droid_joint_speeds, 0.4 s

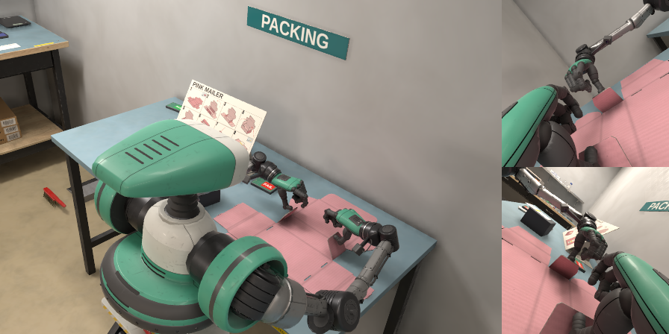R joints 53 18 -28 56 103 -76 -80, 594 -51 926, 6 58 -81, 6 81 59, 27, tips 18 17 107, 16 74 108, 6 43 75, -10 40 66, -22 39 59. L joints 53 19 -24 54 102 -80 -82, 596 86 926, 6 -59 -81, -7 80 -59, 27, tips 16 -17 108, 16 -75 108, 6 -44 74, -10 -40 66, -21 -39 60. Torso joints 266. Base. Camera -465 -665 1911, 62 57 -54, 71 -70 6

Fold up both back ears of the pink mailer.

[-0.04, -0.16, 0.14, -0.20, 0.17, -0.01, -0.24, 0.73, -0.001, 0.001, -0.003, 0.000, 0.000, 0.000, 0.000, 0.000, 0.000, 0.000, 0.000, 0.000, 0.000, 0.000, 0.000, -0.02, -0.16, 0.13, -0.20, 0.17, -0.01, -0.20, 0.74, 0.005, -0.004, -0.003, 0.000, 0.000, 0.000, 0.000, 0.000, 0.000, 0.000, 0.000, 0.000, 0.000, 0.000, 0.000, 0.000, 0.000, 0.000, 0.000]
